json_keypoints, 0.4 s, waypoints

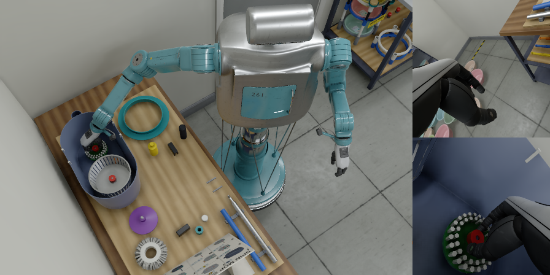R 128 -750 69, -2 5 -100, 37 -93 -5, 13, tips 16 26 124, 15 66 125, 7 43 72. L 320 280 188, 0 0 -100, -99 -13 0, 22, tips 15 -21 124, 15 -72 125, 6 -43 74. Base. Camera 979 -244 1775, -46 0 -89, 3 100 -2
{"right": {"points": [130.2, -755.8, 189.3, 121.6, -734.4, 70.3, 133.8, -765.5, 68.6], "thumb": [15.9, 26.0, 124.4], "index": [15.3, 65.6, 125.3], "middle": [6.5, 43.3, 72.2]}, "left": {"points": [320.1, 279.6, 308.0, 298.8, 276.8, 188.1, 340.4, 282.4, 187.9], "thumb": [14.8, -20.8, 124.2], "index": [15.1, -72.4, 125.0], "middle": [6.1, -43.2, 74.2]}, "base": [0.0, 0.0, 0.000]}

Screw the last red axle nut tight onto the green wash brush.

{"right": {"points": [126.1, -756.2, 189.4, 128.7, -739.9, 70.1, 125.7, -759.7, 69.0], "thumb": [15.0, 39.5, 120.6], "index": [17.0, 51.8, 121.6], "middle": [6.6, 43.4, 67.7]}, "left": {"points": [319.6, 279.8, 308.5, 298.3, 277.0, 188.6, 339.9, 282.6, 188.4], "thumb": [14.6, -20.5, 124.3], "index": [14.9, -72.6, 125.0], "middle": [6.1, -42.9, 74.1]}, "base": [-0.4, -0.2, 0.000]}
